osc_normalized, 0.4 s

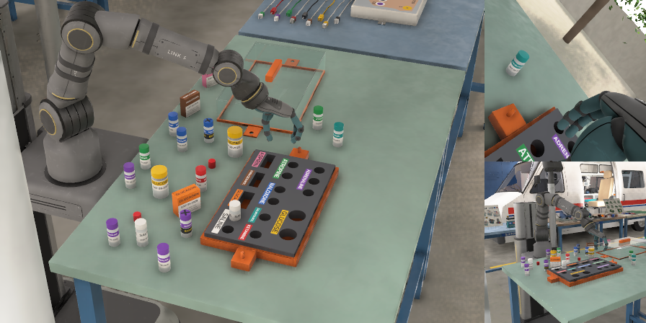R 552 107 104, 5 4 -100, 96 26 6, 41, tips 13 13 105, 18 66 106, 4 66 105. Camera 1003 -1361 1120, -29 76 -58, 94 34 -1

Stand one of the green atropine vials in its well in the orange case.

[0.075, 0.590, -0.002, -0.036, 0.047, 0.068, -0.02, 0.000, 0.000, 0.000, 0.000, 0.000, 0.000, 0.000, 0.000, 0.000]
